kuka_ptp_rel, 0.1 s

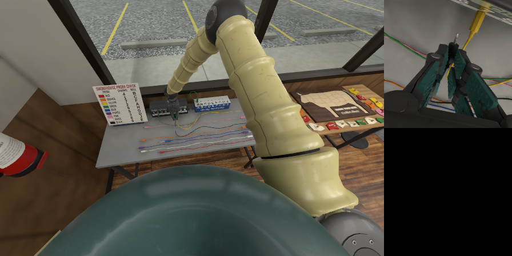R joints 112 -6 25 87 -40 -33 45, 758 59 77, -1 1 -100, 9 -100 -1, 12. Torso joints 810. Base. Head -6 55. Camera 122 -7 827, 57 -6 -82, -10 -99 0

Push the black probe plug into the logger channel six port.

PTP_REL {A1 -0.12, A2 -0.17, A3 -0.29, A4 -0.15, A5 0.17, A6 0.29, A7 0.45}
GRIP(0.0)
